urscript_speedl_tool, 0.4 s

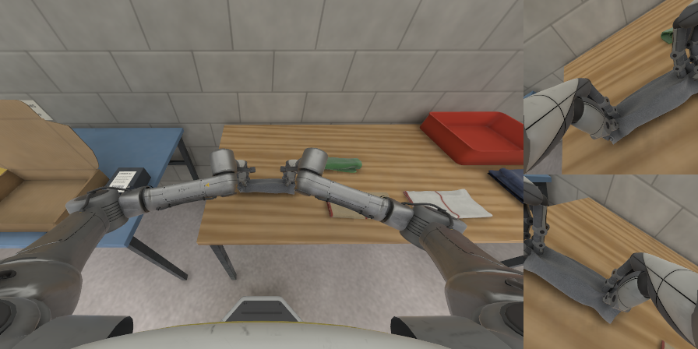R 110 590 473, -14 99 -9, -4 9 100, 0, tips 17 43 134, 27 58 136, 6 59 135, -11 53 131. L -71 592 473, 14 99 -9, -5 -8 -100, 0, tips 17 -41 134, 27 -56 136, 7 -59 136, -11 -48 130. Base. Head 0 49. Camera 643, 0 75 66, 100 0 0

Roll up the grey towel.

speedl(in_tool([0.001, -0.023, -0.021, 0.37, -0.01, 0.00]), a=5) # right
rq_move(255) # right
set_thumb([-0.001, 0.002, -0.001]) # right
set_index([-0.001, -0.004, -0.002]) # right
set_middle([0.000, -0.002, 0.001]) # right
set_ring([0.000, -0.002, 0.000]) # right
speedl(in_tool([0.002, 0.022, -0.023, -0.37, 0.00, 0.01]), a=5) # left
rq_move(255) # left
set_thumb([0.000, -0.006, -0.001]) # left
set_index([-0.002, 0.004, -0.001]) # left
set_middle([0.000, 0.003, 0.000]) # left
set_ring([0.000, 0.000, 0.000]) # left
set_base([0.000, 0.000, 0.000])
set_head([0.00, 0.00])
